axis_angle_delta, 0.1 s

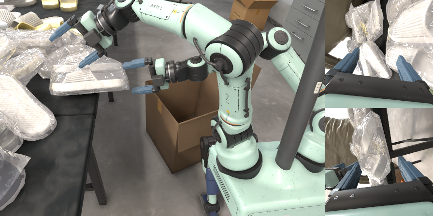R 117 484 816, 17 96 -23, -3 -23 -97, 94. L 99 657 932, 0 83 -56, 0 -56 -83, 94. Camera -508 471 1232, 74 -12 -66, -12 -99 4

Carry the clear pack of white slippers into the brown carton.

right position: 5.6 -0.1 -0.3; rotation: -0.14 0.07 0.99 10.1
left position: 0.6 -3.6 1.7; rotation: 0.86 -0.40 0.32 0.2
